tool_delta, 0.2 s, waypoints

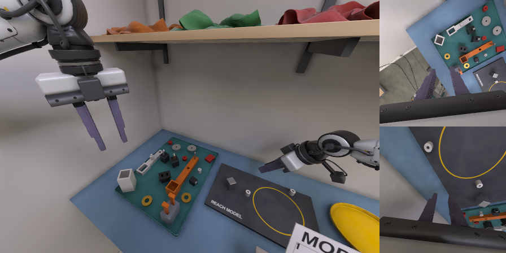R 324 439 362, -23 88 42, -88 -1 -48, 32. L -199 206 257, -1 100 0, 78 0 62, 40. Base. Camera 530, 0 54 84, 100 0 0

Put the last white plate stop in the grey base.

R464530524499505496500 L500500500500500500500 B500500500
